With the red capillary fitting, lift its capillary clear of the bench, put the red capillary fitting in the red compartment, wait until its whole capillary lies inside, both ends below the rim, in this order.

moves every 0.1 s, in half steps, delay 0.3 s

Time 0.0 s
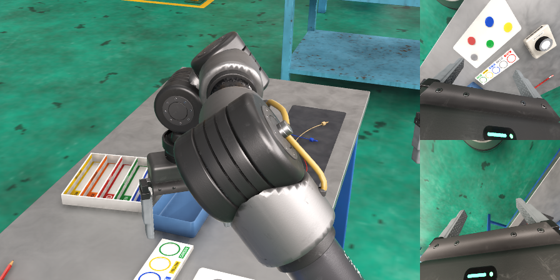C528 R607638492500600500403500474110e658568438 L490639439500600500403500474110e506572376

hold
B504500497
B515500489
B529499478
L500504510 B542499467
R502506511 B551498461
L503500507 B557498456
R503498499 B560497454
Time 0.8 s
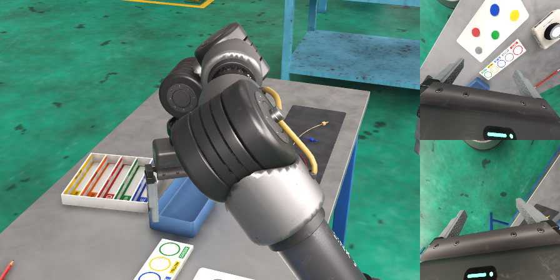C528 R611637500500600501402500479110e659567443 L492639453500600501402500479110e505572387

B558498455
B553498460
B545498465
R500498496 B532499475
B518499487
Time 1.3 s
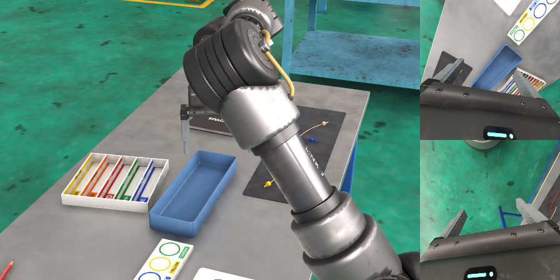C528 R629638533500600500400500495110e666567466 L503640505500600500400500495110e505572436

R497494490 L496496490
hold
hold
hold
hold
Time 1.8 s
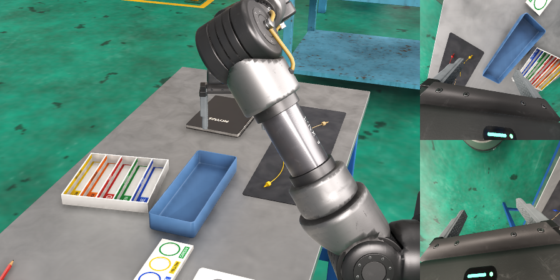C528 R637638544500600500400500502110e671568478 L510639525500600500400500502110e509572461

hold
hold
L511504504500502500460 B500500500
L526512510500506500460
L544522520500512500460
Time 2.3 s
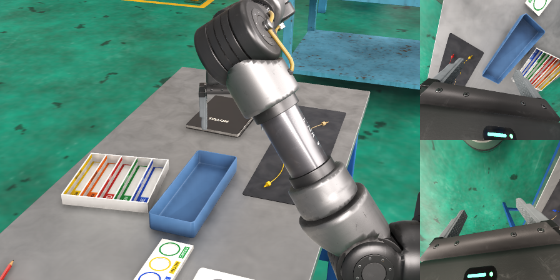C528 R637638544500600500400500502110e671567477 L510639524500600500400500502110e508572460

L559530526500516500460
L573538532500520500460e504516543
L581544535500522500460e504524553
L583548536501522498471e504530560
L580552537501522498500e504538566
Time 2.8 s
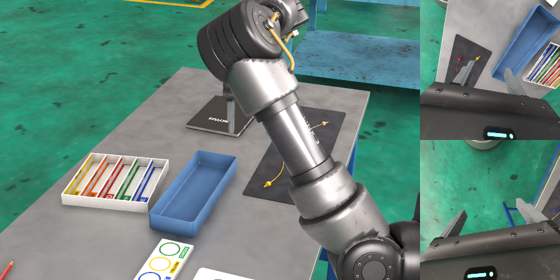C528 R637638544500600500400500502110e671567477 L520645529500600500401500511059e509573464

L575558534501522498500e504544571
L572564531501522498500e504552571
L559566526501520498500e503552562
L543562517500516500500e499546549
L524550510502512501500e497534533
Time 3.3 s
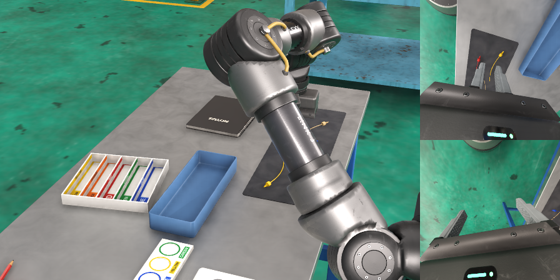C528 R637638544500600500400500502110e671567477 L542659538500600500405500532023e511581481

L509536504503508499500
L502518501501506498500
hold
L500500500500500500500
hold
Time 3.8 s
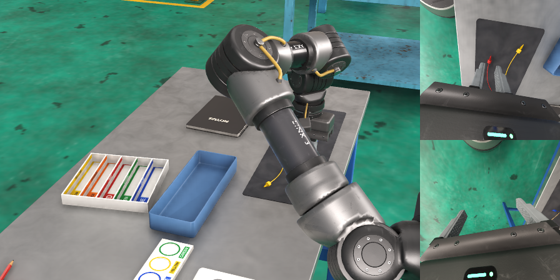C528 R637638544500600500400500502110e671567477 L549673542500600500410500543023e512592493

L500502500
L502510501
L504522501
L503534503
L501542503
L500534500
